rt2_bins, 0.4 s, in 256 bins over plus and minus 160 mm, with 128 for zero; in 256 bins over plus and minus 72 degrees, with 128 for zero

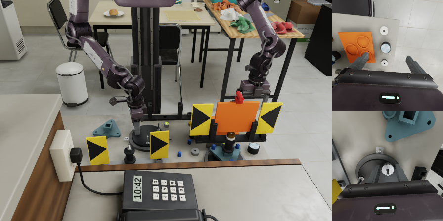R 308 -46 38, 0 0 -100, -99 -16 0, 44. L 265 453 113, 0 0 -100, 0 100 0, 110. Base. Camera 1193 -2 764, -81 7 -58, 7 100 3

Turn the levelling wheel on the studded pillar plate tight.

0 128 128 128 128 128 211 154 128 128 128 128 128 128 0 128 128 128
